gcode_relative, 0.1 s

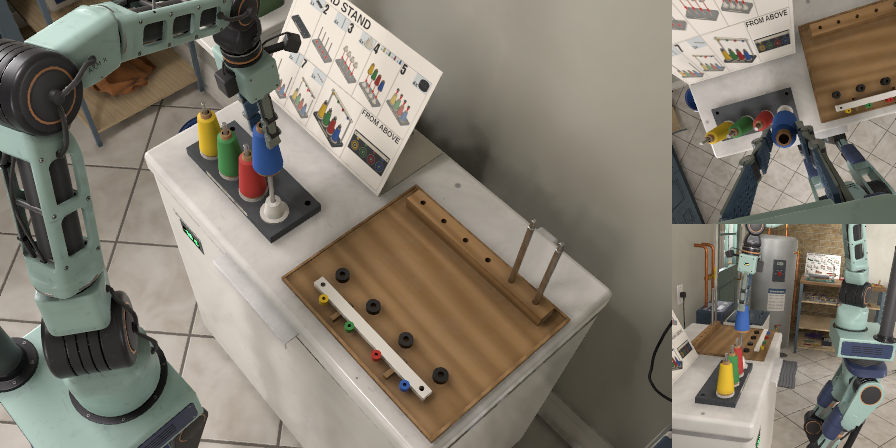R 472 159 277, 10 -1 -100, -9 -100 1, 40. Base. Camera -35 -553 1209, 40 42 -82, 72 -70 -1

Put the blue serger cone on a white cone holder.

G91 G1 X-0.5 Y0.4 Z-8.7 A0.0 B0.0 C0.0 S30.7
